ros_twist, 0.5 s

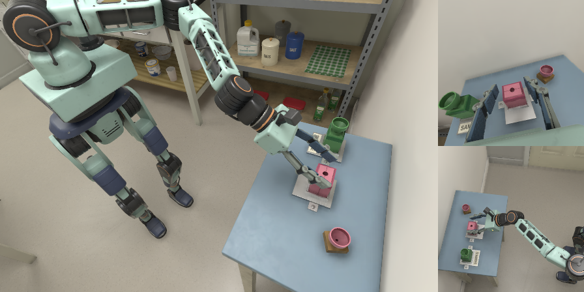R 741 208 108, 80 17 -57, 21 -98 0, 69. Base. Camera 776 -150 594, -46 43 -78, 77 63 -12

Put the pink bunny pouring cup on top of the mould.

twist: {linear: {x: 0.066, y: -0.131, z: 0.015}, angular: {x: 0.01, y: -0.06, z: -0.32}}
gripper: {position: 0.069}
cmd_vel: {linear: {x: 0.000, y: 0.000}, angular: {z: 0.000}}
